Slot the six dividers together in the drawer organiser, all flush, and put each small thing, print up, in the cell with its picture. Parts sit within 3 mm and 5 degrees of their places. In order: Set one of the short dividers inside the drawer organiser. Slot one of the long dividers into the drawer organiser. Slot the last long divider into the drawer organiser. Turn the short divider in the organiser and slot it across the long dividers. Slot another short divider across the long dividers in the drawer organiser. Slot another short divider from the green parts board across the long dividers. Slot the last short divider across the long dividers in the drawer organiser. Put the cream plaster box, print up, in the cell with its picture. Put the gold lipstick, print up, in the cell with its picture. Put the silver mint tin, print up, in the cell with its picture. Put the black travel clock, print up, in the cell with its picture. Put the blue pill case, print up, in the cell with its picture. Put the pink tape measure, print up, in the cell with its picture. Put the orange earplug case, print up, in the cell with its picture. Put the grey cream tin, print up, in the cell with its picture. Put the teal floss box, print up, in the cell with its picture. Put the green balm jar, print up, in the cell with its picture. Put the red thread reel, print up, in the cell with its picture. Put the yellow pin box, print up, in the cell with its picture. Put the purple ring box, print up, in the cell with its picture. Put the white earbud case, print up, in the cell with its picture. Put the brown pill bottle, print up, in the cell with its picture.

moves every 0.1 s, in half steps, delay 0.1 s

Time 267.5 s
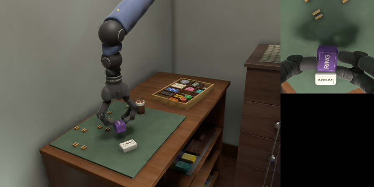C524 R473629471499600500592501540032t500472659i515526660m485526660e533488540

R590486582500532498500
R600494595500536498500
R607498598500538498500e569504613
R611500597500540498500e577502612
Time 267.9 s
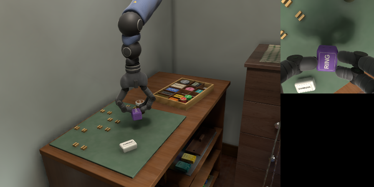C524 R492626488499600500598501518032t500472659i515526660m485526660e544485562

R611498599500540498500e584502609
R611500601502540498500
R609498602502538498500
R609498600502538498500e605508600
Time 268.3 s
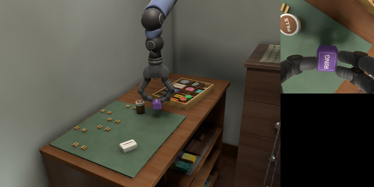C524 R515626510499600500599501488032t500472659i515526660m485526660e562485586

R609498600500540498500e612504593
R611498601500540498500e624502591
R611498601502538498500e631504586
R607498598502538498500e634506576
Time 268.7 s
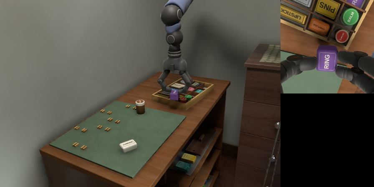C524 R538626531499600499592500461032t500472659i515526660m485526660e587486607

R602498593502536498500e639510569
R588504578502532498500e630524558
R569516559502524498500e611546545
R546524540502516500500e577544527
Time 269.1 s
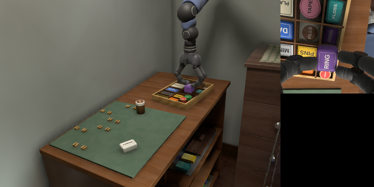C524 R559627550500600499579500439032t500472659i515526660m485526660e616488621

R525522521502508500500e538528513
R509510507e513510504
Re504506501
R502500498500500500500
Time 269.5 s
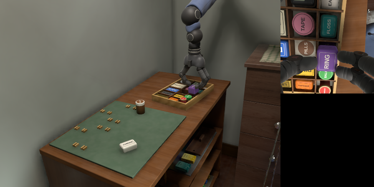C524 R563632554500600500576500435032t500472659i515526660m485526660e626494625

hold
hold
R502504498
R500514498
